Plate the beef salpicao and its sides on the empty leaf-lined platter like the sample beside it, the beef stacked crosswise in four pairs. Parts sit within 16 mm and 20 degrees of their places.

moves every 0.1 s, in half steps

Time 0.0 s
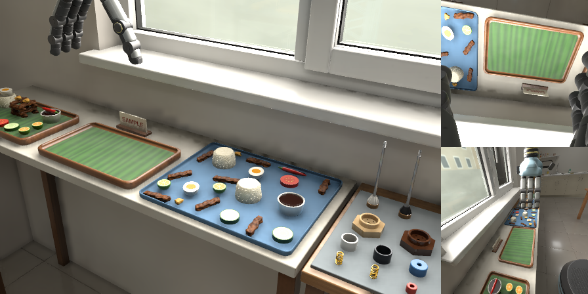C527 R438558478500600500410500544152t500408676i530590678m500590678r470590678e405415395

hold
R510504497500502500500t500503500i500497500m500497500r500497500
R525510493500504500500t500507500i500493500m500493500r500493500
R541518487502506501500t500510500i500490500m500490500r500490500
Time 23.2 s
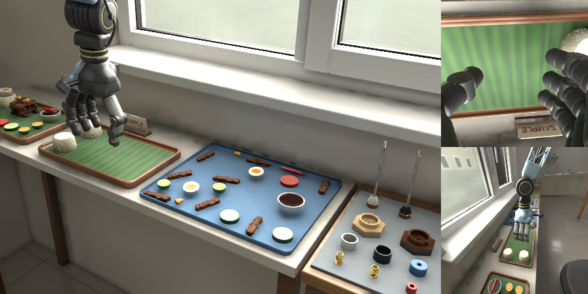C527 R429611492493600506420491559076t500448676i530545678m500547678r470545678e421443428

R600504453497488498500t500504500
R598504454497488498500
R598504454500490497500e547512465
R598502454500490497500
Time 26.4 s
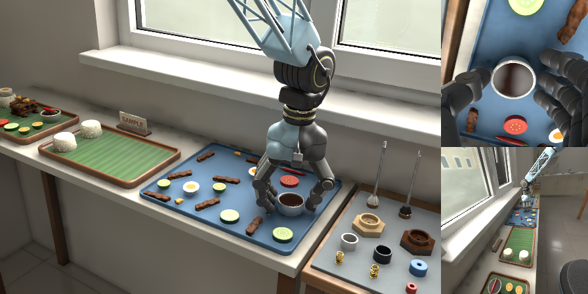C527 R538624441500600500402500519057t500458676i530538678m500539678r470538678e472477387

Rt500505500i500494500m500494500r500495500
Rt500505500i500494500m500494500r500495500
Rt500501500i500494500m500499500r500495500
Ri500494500r500495500
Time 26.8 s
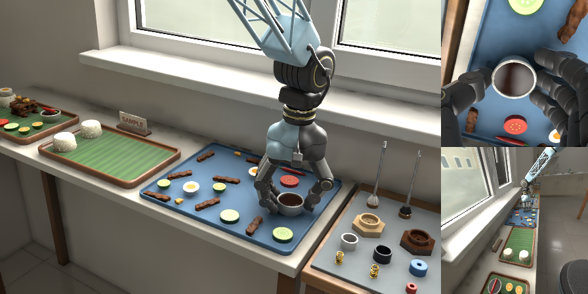C527 R538624442500600500402500519051t500461676i530531678m500535679r470532678e472477387

Ri500494500r500495500
Ri500494500r500495500
Ri500494500r500495500
Ri500494500r500495500
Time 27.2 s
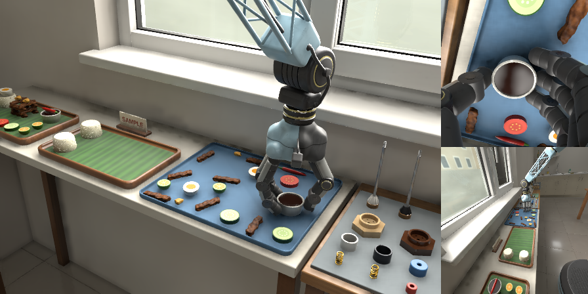C527 R538624442500600500402500519052t500461676i530524678m500536679r470526678e472477387

Ri500494500r500495500
Ri500494500r500495500
Ri500494500r500495500
Ri500498500r500495500
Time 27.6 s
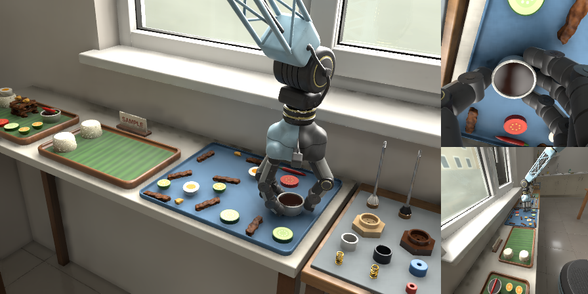C527 R538624442500600500402500519052t500461676i530519679m500536679r470521678e472477387

Rr500494500
Ri500500499r500494499
Rr500494499
Rr500493499
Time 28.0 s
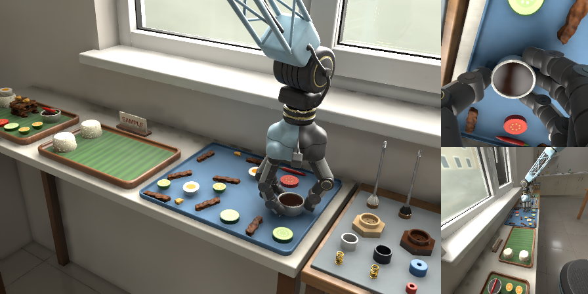C527 R538624442500600500402500519052t500460676i530518678m500536679r470517679e472477387

hold
Rr500494500
Rr500493499
Rr500493499
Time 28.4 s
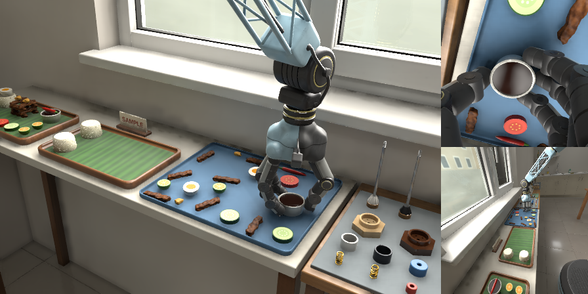C527 R538624442500600500402500519052t500460676i530518678m500535679r470514679e472477387

R500498500t500503499m500498499r500497498
R500494500t500506498i500498499m500497499r500497498
R500490500
R497486500t500505499
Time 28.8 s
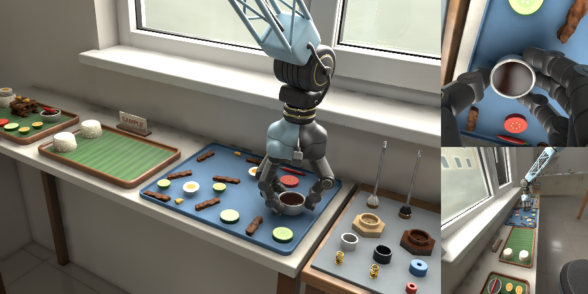C527 R538624442500600500402500519050t500461676i530518678m500534678r470514679e472476386

R488478506t500503500
R477468515
R452468533501496498500
R430478546500492500500t500505499
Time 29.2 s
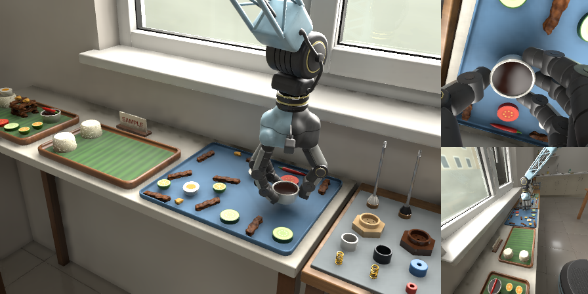C527 R533618445500600500402500518051t500460676i530518678m500534678r470513679e469470388

R419486553500488500500
R416492556500484500500
R417494554500484500500
R417498554499482502500
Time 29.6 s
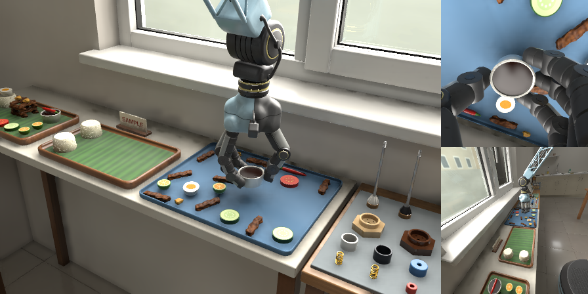C527 R517616455501600501400501510050t500460676i530518678m500534678r470513679e463463395

R417498554499482502500
R417498554499482502500
R416498556500484500500
R416498556500482500500e466482545
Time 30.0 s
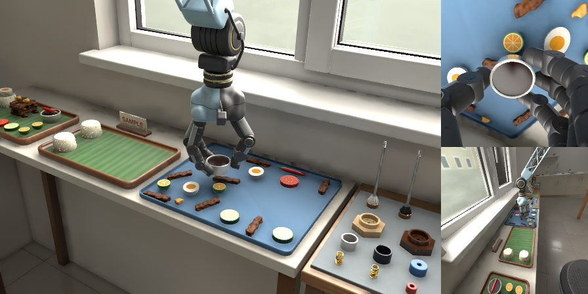C527 R500616466500600500400500497050t500461676i530518678m500534678r470513679e457459403

R417498554502482501500
R416498553500482503500
R417498552499484502500
R417498554500482500500
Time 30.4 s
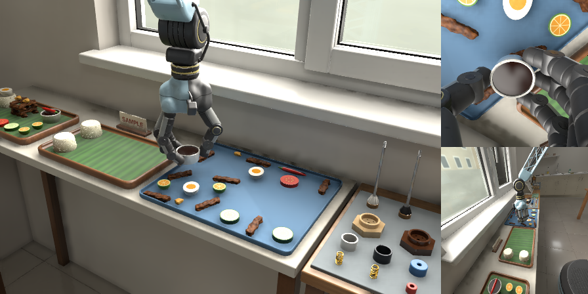C527 R480616479500600500402500482050t500461676i530518678m500534678r470513679e450457412

R416500556500482500500
R419502553500484500500
R425508550500486500500
R436512543500488500500
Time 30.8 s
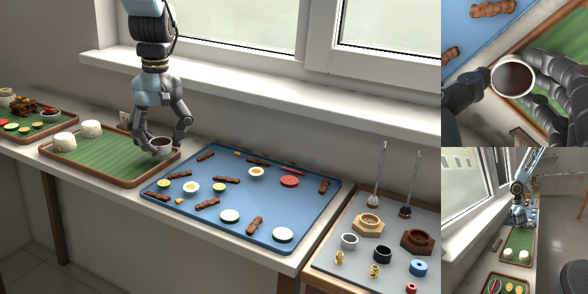C527 R463616490500600500404500471050t500461676i530518678m500534678r470513679e443456421

R459520527
R481522513502498501500
R495514504
hold
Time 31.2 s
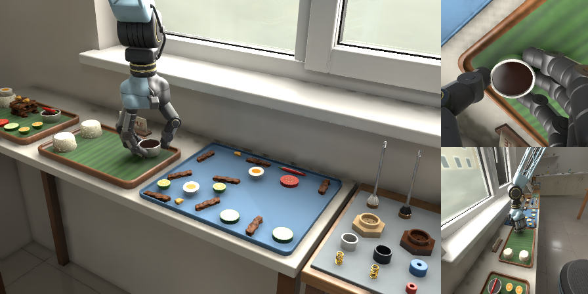C527 R457620494500600500405500468050t500461676i530518678m500534678r470513679e441459425

hold
hold
R500506500t500503500r500497500
R499510502t500501500i500499500m500499500r500499500
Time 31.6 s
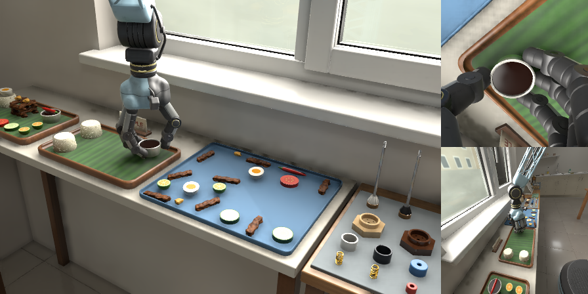C527 R457621494500600501405500468050t500460676i530518678m500534678r470514679e442459425

R499510502t500499500i500501500m500501500r500501500
R500504500
Rt500499500i500502500m500502500
R500496500t500499500r500501500
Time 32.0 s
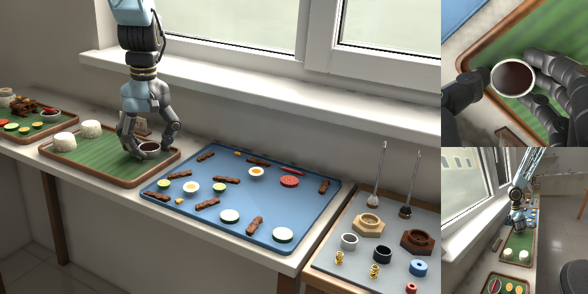C527 R457622494500600501405500468053t500459676i530520678m500535678r470515679e442460426

R500494500t500497500i500503500m500503500r500504500
R500488500t500492500i500510500m500507500r500510499
R501474498t500490500i500517500m500510500r500515499
R503458495t500491500i500519500m500510500r500517499
